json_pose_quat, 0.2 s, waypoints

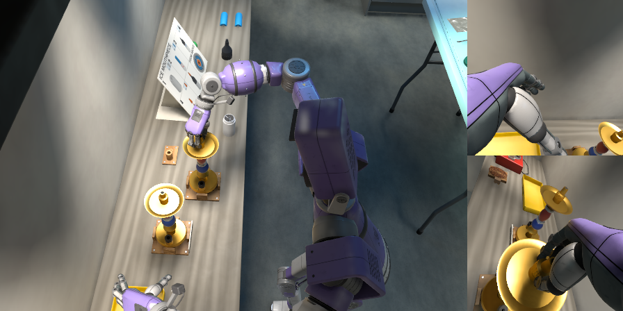R 442 -347 307, 0 -2 -100, 47 88 -2, 21, tips 14 27 124, 24 63 125, 6 63 125, -10 40 60. L 518 230 473, 7 -76 -64, -100 -9 0, 96, tips 15 12 123, 21 -106 124, 4 -106 125, -13 -107 122. Base. Camera 293 601 1522, 2 -59 -81, -100 -5 2
{"right": {"position": [0.442, -0.347, 0.307], "rotation": [0.000, -0.241, -0.970, 0.009], "gripper": 0.021, "thumb": [0.014, 0.027, 0.124], "index": [0.024, 0.063, 0.125], "middle": [0.006, 0.063, 0.125], "ring": [-0.010, 0.040, 0.060]}, "left": {"position": [0.518, 0.230, 0.473], "rotation": [0.287, 0.670, -0.610, 0.312], "gripper": 0.096, "thumb": [0.015, 0.012, 0.123], "index": [0.021, -0.106, 0.124], "middle": [0.004, -0.106, 0.125], "ring": [-0.013, -0.107, 0.122]}, "base": [0.000, 0.000, 0.000]}

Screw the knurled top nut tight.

{"right": {"rotation": [-0.003, -0.451, -0.893, 0.005], "gripper": 0.006, "thumb": [0.017, 0.046, 0.119], "index": [0.022, 0.054, 0.122], "middle": [0.006, 0.054, 0.122], "ring": [-0.010, 0.041, 0.058]}, "left": {"rotation": [0.286, 0.670, -0.610, 0.312]}}
